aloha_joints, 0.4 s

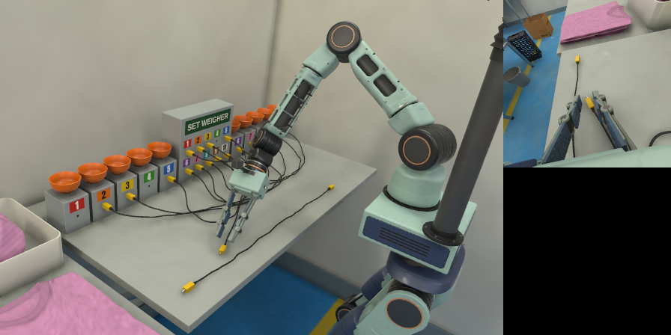R joints 15 52 35 118 -130 -24 43, 401 307 877, -11 70 -70, 99 14 -1, 28. Torso joints 390. Camera -142 1078 1518, 49 -76 -42, -81 -58 11
[0.256, 0.907, 0.617, 2.056, -2.262, -0.418, 0.754, 0.20, 0.390]

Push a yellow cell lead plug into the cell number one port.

[0.254, 0.960, 0.611, 2.038, -2.255, -0.392, 0.718, 0.20, 0.390]
